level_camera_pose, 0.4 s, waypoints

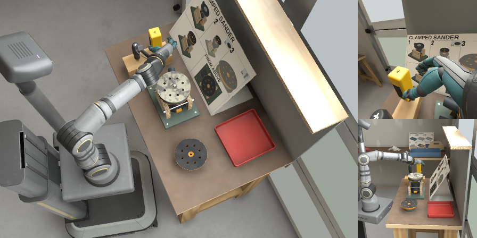R -54 1375 768, -31 65 70, 91 0 41, 64, tips 13 1 105, 18 77 106, 3 77 106. Base. Camera 1586, 1 95 32, 100 -1 0
R487844442469565570591500541064t500500500i500500500m500500500 B500500500

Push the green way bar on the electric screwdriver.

R488844441468566568591502541065t500498500i500502500m500502500
